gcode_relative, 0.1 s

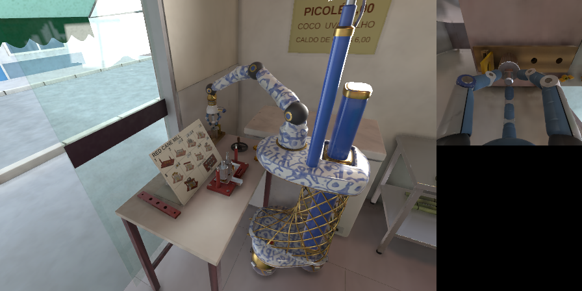R 617 -145 129, 0 0 -100, 50 86 0, 31, tips 0 -24 146, 20 12 147, -20 12 146. Base. Camera -50 1011 772, 41 -74 -53, -89 -46 -4

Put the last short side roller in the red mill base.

G91 G1 X0.0 Y0.0 Z0.0 A0.0 B0.0 C0.0 S31.0
